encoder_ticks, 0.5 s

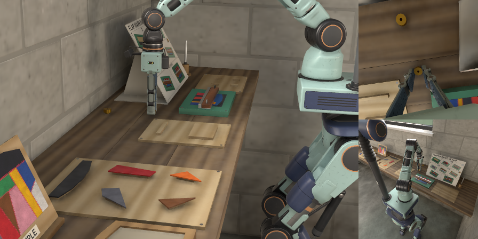R joints -19 44 1 84 -1 52 16, 567 196 26, 0 1 -100, 8 -100 -1, 25. Torso joints 333. Base. Camera 213 1910 525, 15 -94 -30, -99 -16 2
1829,2545,2060,3008,2041,2636,2226,25,333,0,0,2048

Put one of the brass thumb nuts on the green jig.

1837,2502,2072,3011,2033,2677,2186,0,333,0,0,2048
